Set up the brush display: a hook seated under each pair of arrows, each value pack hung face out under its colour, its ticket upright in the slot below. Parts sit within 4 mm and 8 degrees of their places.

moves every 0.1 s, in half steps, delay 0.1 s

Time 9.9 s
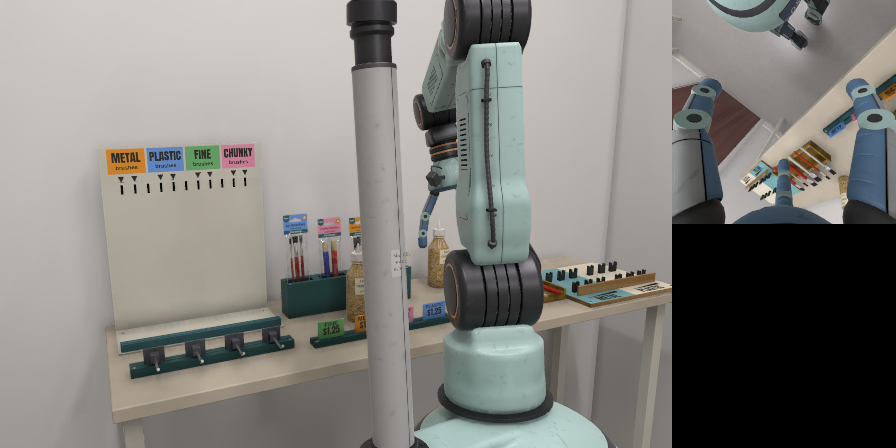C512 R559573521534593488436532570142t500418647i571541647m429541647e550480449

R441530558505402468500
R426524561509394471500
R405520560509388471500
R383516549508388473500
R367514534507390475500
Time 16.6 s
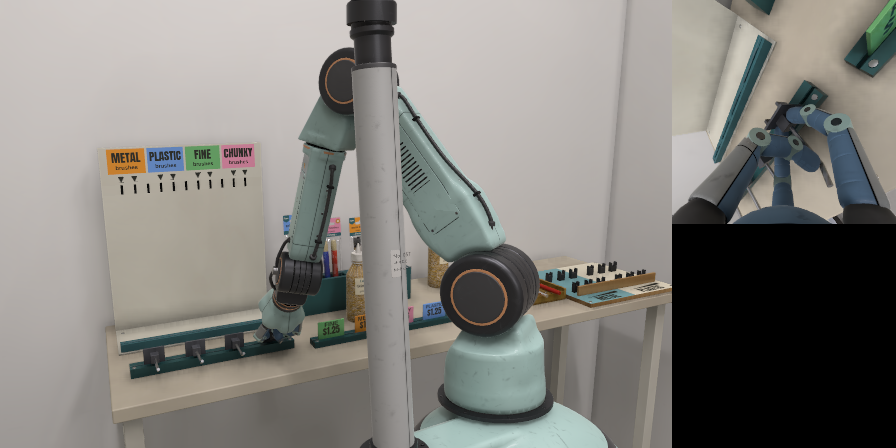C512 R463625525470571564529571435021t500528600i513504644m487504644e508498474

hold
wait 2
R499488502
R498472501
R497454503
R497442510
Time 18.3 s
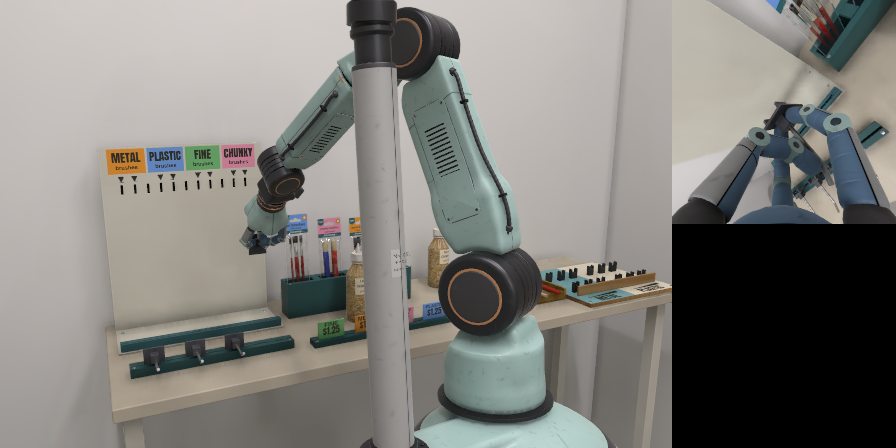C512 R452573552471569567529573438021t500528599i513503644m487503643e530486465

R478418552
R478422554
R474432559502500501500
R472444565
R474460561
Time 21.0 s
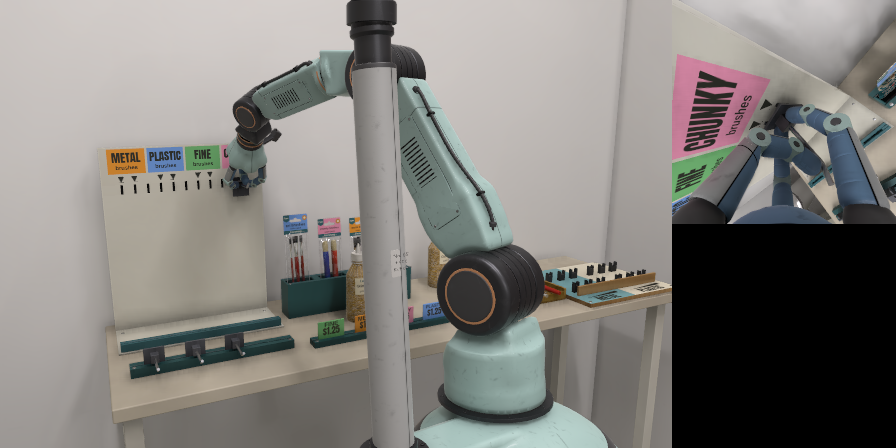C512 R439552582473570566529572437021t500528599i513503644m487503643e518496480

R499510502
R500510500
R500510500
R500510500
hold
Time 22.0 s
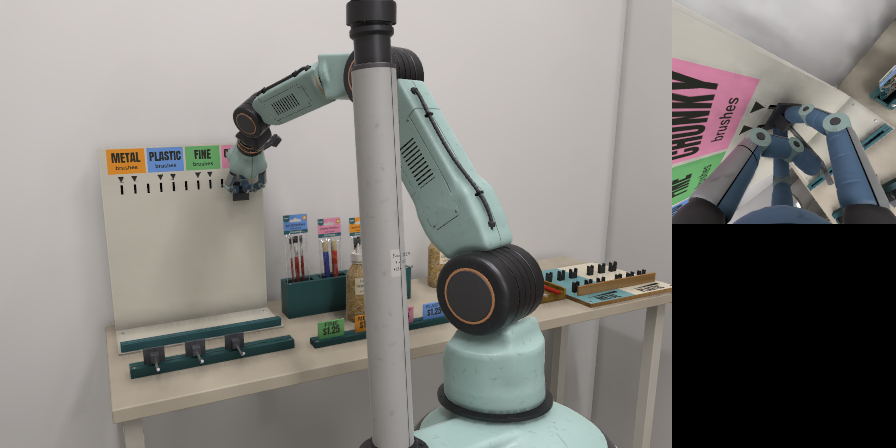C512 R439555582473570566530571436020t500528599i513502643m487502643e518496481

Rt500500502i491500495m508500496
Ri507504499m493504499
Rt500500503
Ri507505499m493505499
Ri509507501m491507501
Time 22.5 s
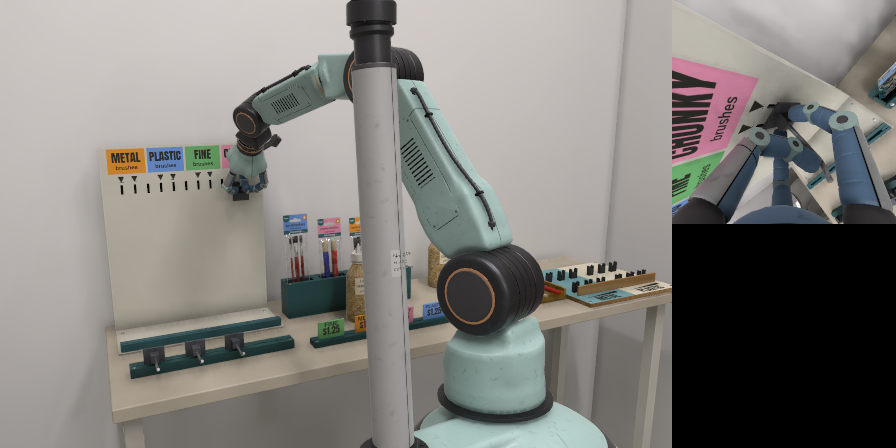C512 R439555581473570566530571436029t500528603i519506642m481505642e518496480

Rt500500498i503505503m496505503
Rt500500497i500504503m500504503
Ri497501503m503501503
Rm503501502
Rt500500501i498500501
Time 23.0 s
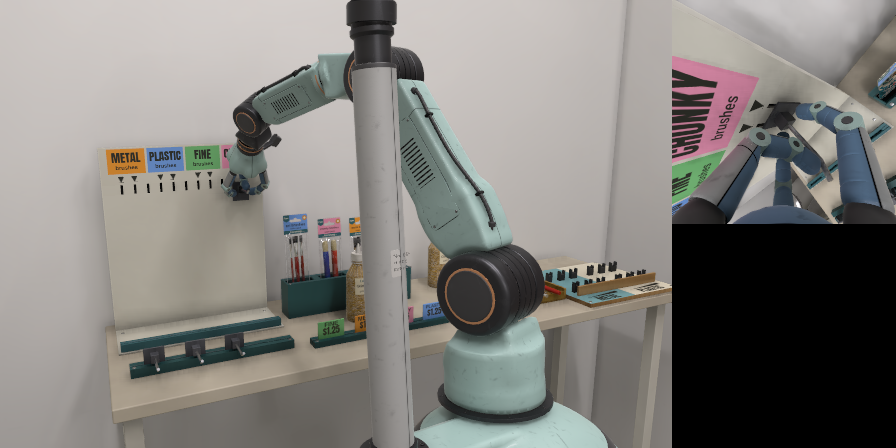C512 R439555582473570566530571436034t500528600i521511646m479512646e518496480

hold
hold
R508486481t500500501
R518472461t500500501
R528474440t500500501
R535488423t500500501
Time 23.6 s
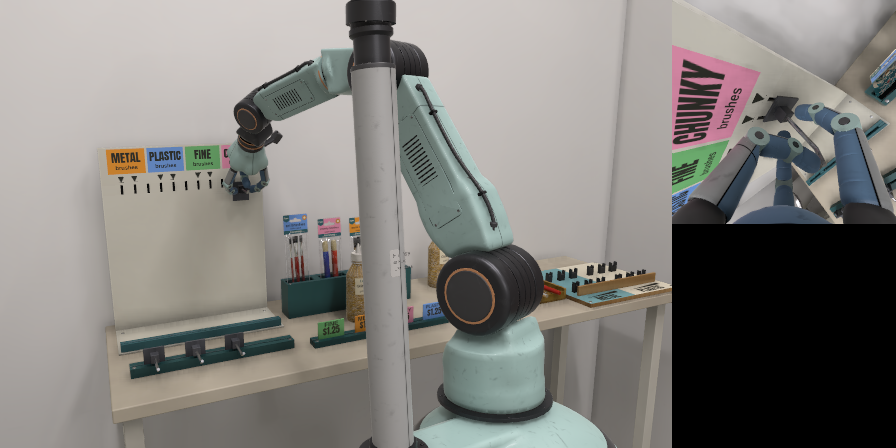C512 R443551574473570566529571436034t500528602i520511646m480512646e523491474

R535508410
R530528405498500501500
R518552411
R507570421
R499580427
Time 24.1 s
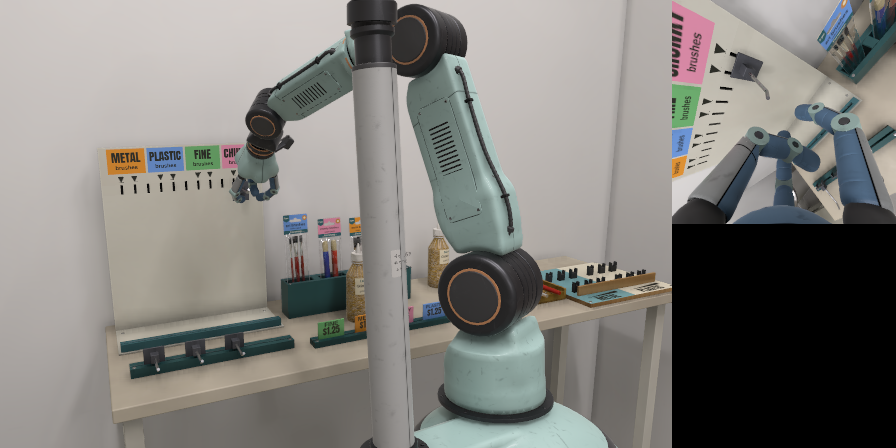C512 R449561550472570566529571436034t500528603i520511646m480512646e533484462

R498580429
R499582427498498501500
R499582427
R499584427
R498582429
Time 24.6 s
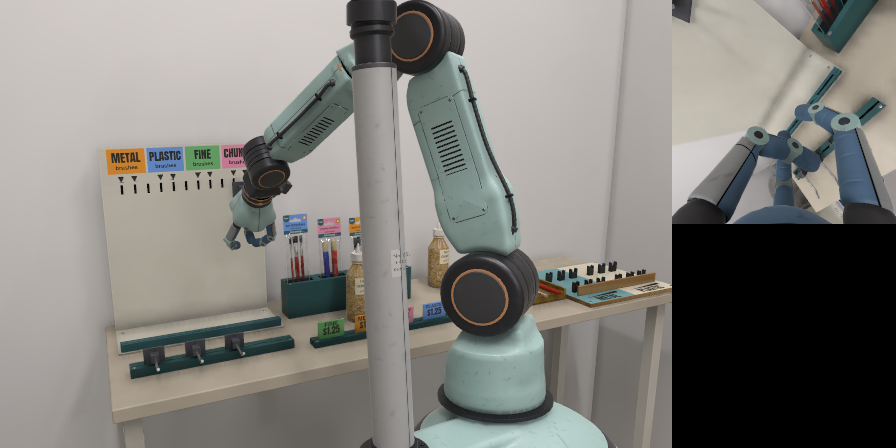C512 R449580532471570565529571436034t500528602i520511646m480512646e529485460

R498582429
R500582431
R498584437498500501500
R495584446
R495580467
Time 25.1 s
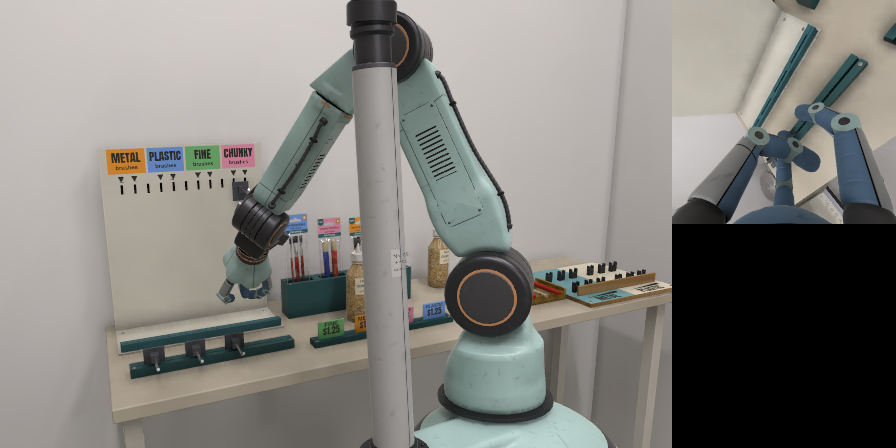C512 R448603513471570565529571436034t500528602i520511646m480512646e515490461

R495570488
R496554501
R496534505
R499518504
hold
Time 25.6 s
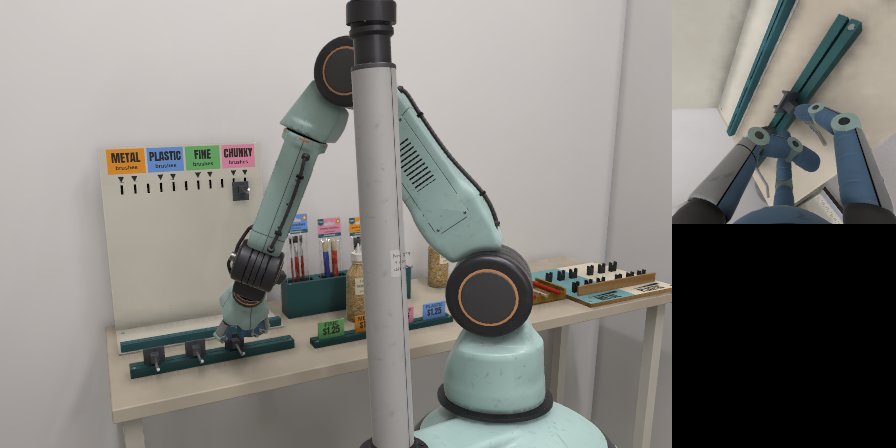C512 R447618511471571564529571435034t500528602i520511646m480512646e505496463

hold
R499498502
hold
hold
hold
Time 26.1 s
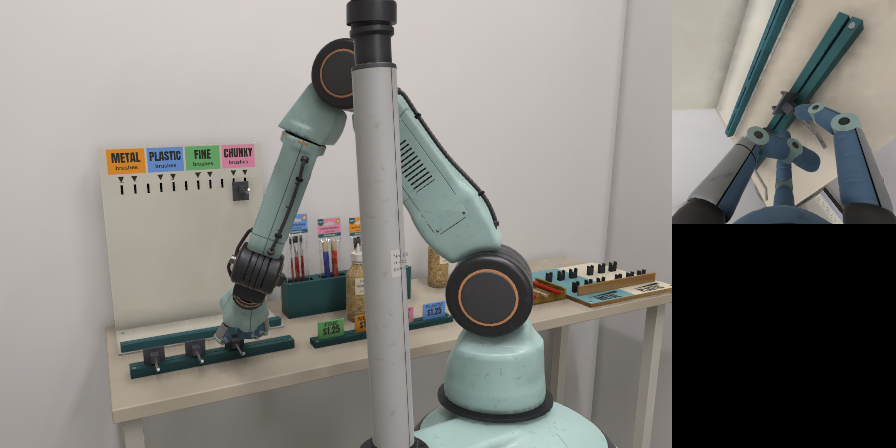C512 R447618511471571564529571435034t500528603i520511646m480512646e505496463

hold
R495510509
R492520519
R489526524
R489526524
R492522521
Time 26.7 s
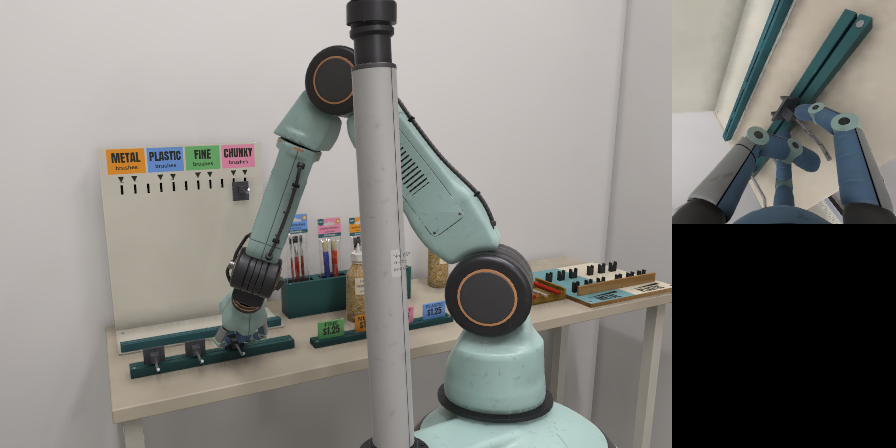C512 R444623516471571564529571435034t500528602i520511646m480512646e501501467

R496514513
R496506505
hold
R500500500
hold
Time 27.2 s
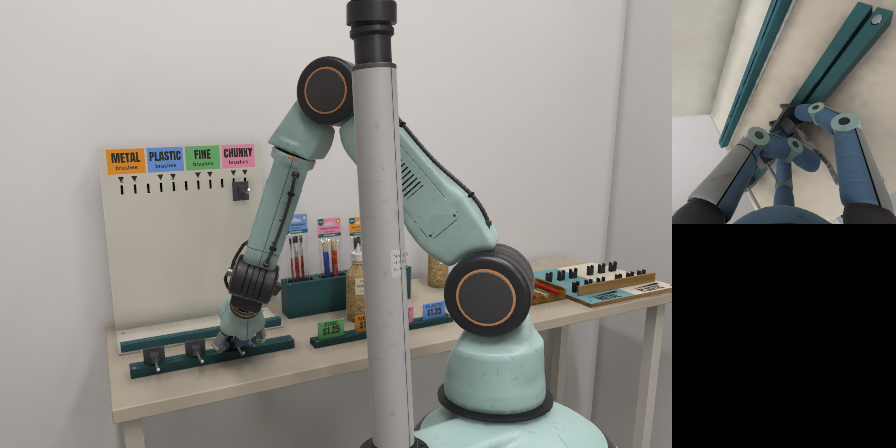C512 R444625518471571564529571435034t500528602i520511646m480512646e499502468

hold
Ri491496500m508495500
Ri485492493m515492493
Ri484491492m516491492
Ri484491491m516491491
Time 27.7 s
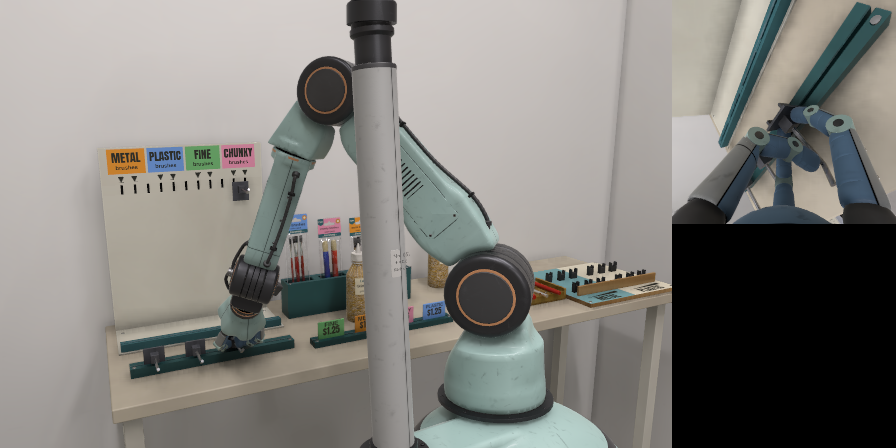C512 R444625517471571564529570435023t500528602i514506644m487506644e499502468

Ri484493490m516493490
Rm517495490
hold
Rt500499496i484496491m516497491
Rt500497499
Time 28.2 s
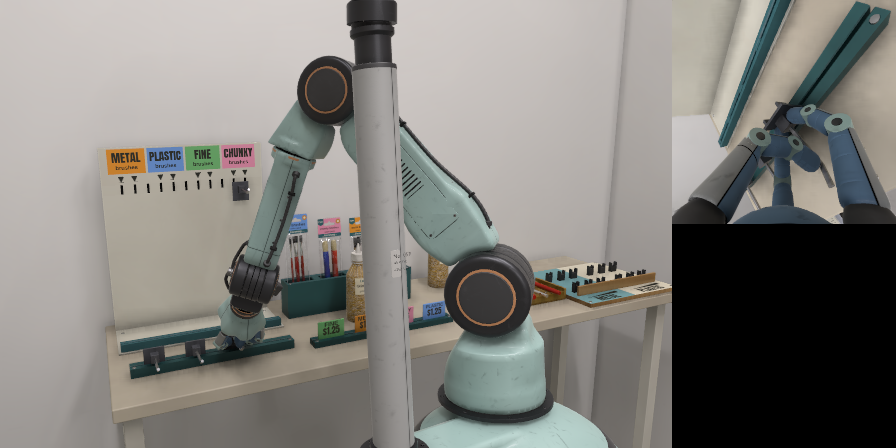C512 R444625517471571564529570435021t500528600i513504643m487504643e499502468

hold
Rt500501501
hold
R499498502t500502500
R499488502t500501500
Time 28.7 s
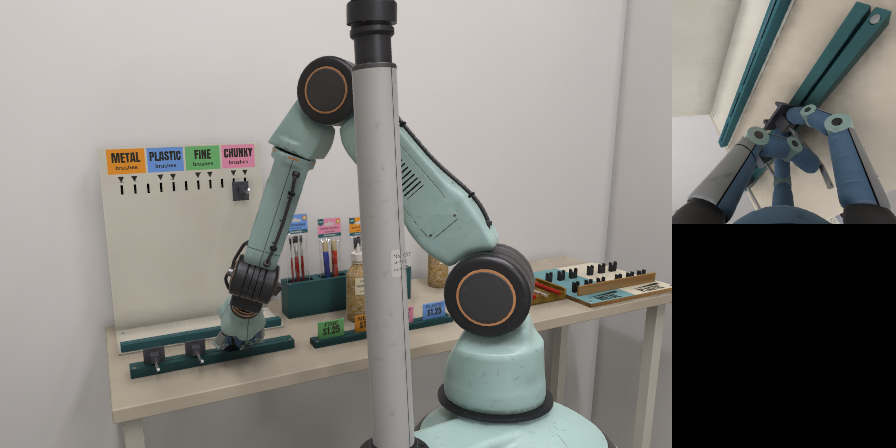C512 R444625517471571564529570435021t500528601i513505643m487504643e500502468

R499474502t500501498
R496456505t500500496
R495440511t500500499
R491428522
R485420535502500499500
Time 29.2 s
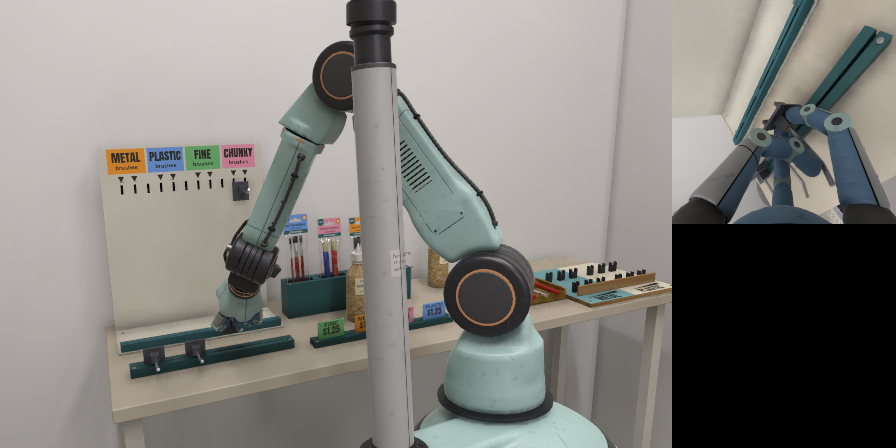C512 R443612520471571564529571435021t500528599i513504643m487503643e508495466

R480418546505500497500i484498492
R476418551t500500501
R475418555504502499500t500500502
R477416558504500499500
R475418555505500497500
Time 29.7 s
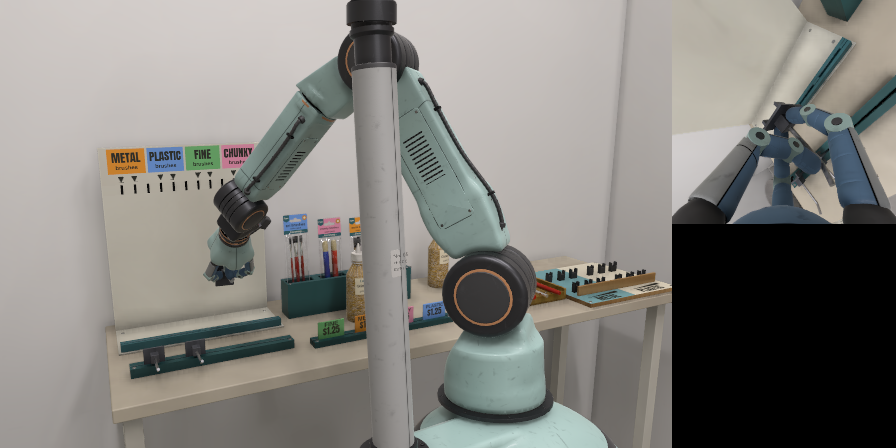C512 R437589534472569567530572438021t500528601i513504643m487503643e516491466

R475418555
R476420553504500499500
R478420554504500499500
R475420555505500497500
R475422557
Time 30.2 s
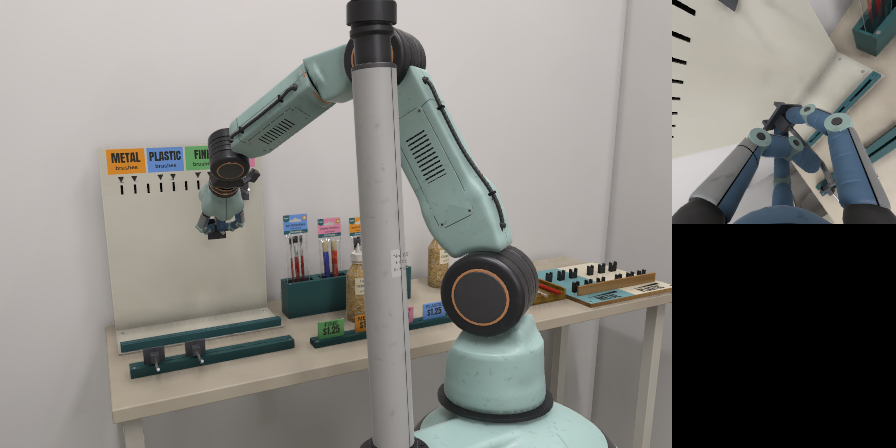C512 R430567550473567569531574440021t500528601i513504643m487503643e517491468

R471430562504500499500
R471444564
R474460561
R476476553
R482486539
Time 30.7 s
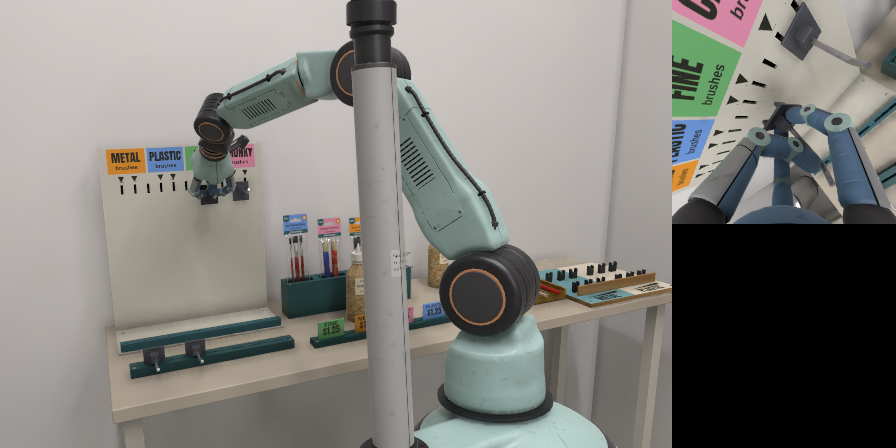C512 R423553566474567570531574441021t500528601i513504643m487503643e511497475

R489492524
R495496511
R499498504
hold
hold
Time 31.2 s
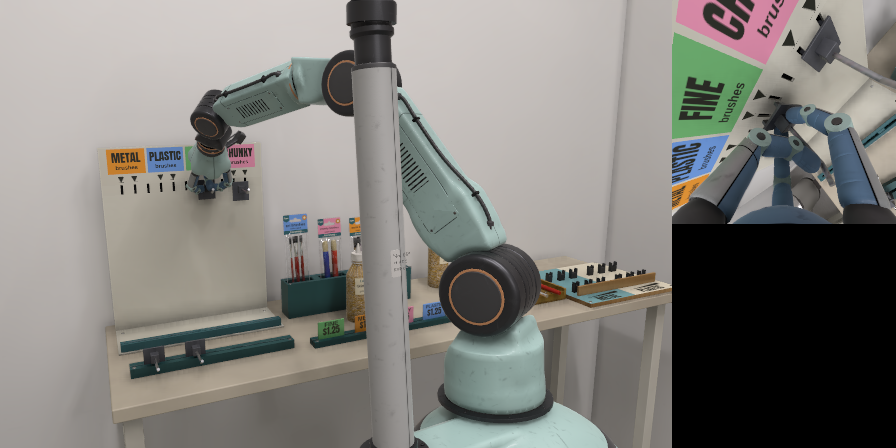C512 R421552569474566570531575441021t500528601i513504643m487503643e509499477

hold
R499500504498498499500
R498500508493498496500
R495502509490500497500
R493502508492500498500
R495500509
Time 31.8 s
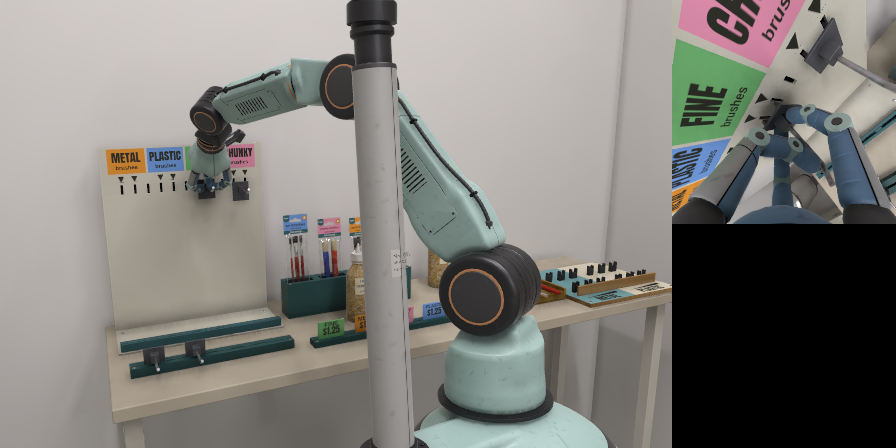C512 R420553571475570566533571438021t500528601i513504643m487503643e507501479

R495498509498500499500
R495500511
R495502511
R498502508
R499506504
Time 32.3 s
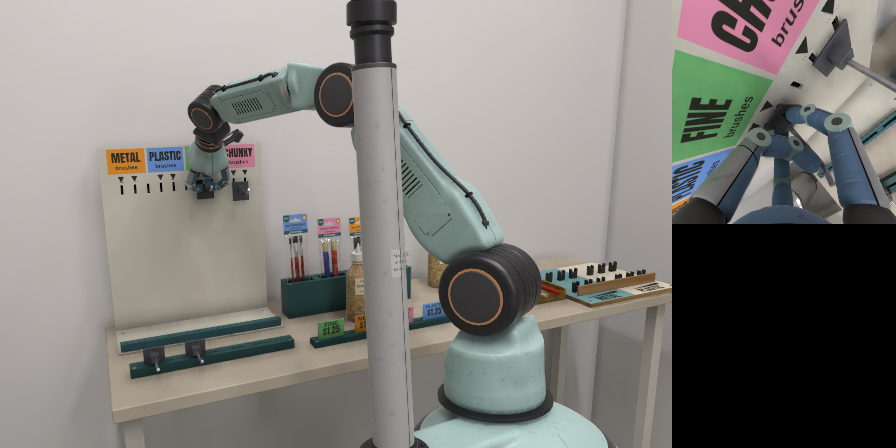C512 R419553574475571566533570437021t500528601i513504643m487503643e506504481

R500510500
R500512500
R500510500
R500508500
R500506500
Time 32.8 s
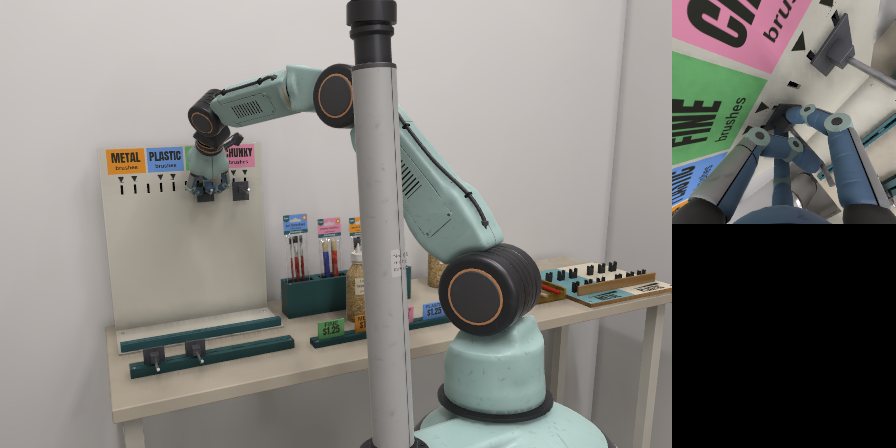C512 R419555574475571566533570437021t500528601i513504643m487503643e506504481

R501502498
R501500496
hold
hold
hold
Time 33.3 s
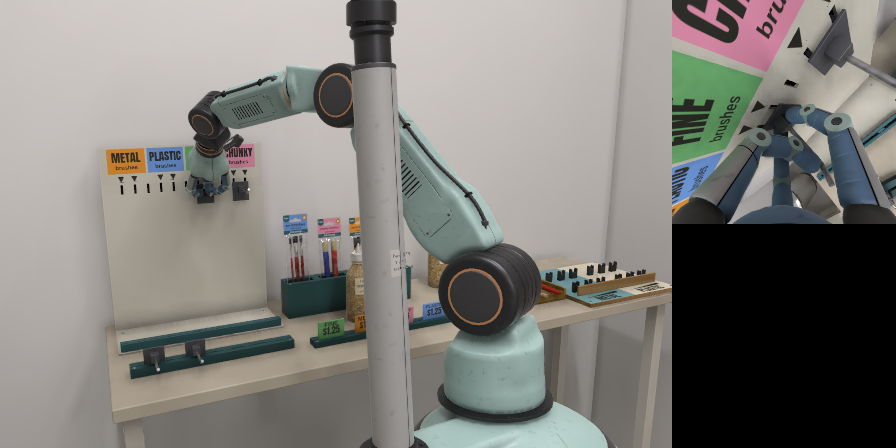C512 R420555573475571566533570437021t500528601i513503643m487503642e506503481

Ri507504499m493504499
hold
Ri507505499m493505499
Rt500500501i509507500m491506500
Ri503504503m496505503
Ri499502504m500503504
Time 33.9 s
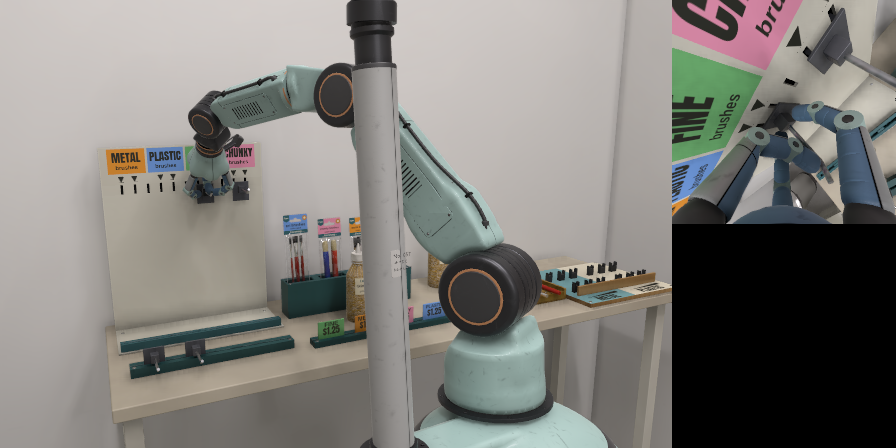C512 R420555573475571566533570437036t500528602i523510642m477510642e506503481

Ri496500503m504501503
Ri497500502m503500502
Rm502500502
hold
hold
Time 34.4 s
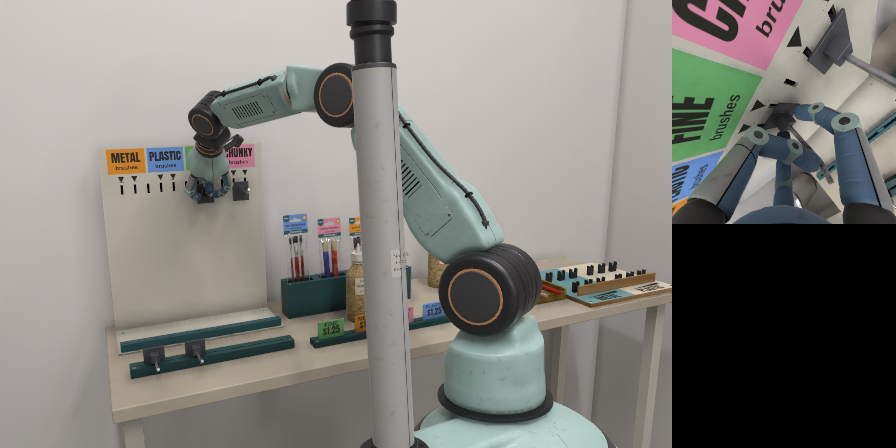C512 R420555573475571566533570437033t500528602i520511646m480511646e506503481

hold
R510486482
R518472461
R528474440
R535490425
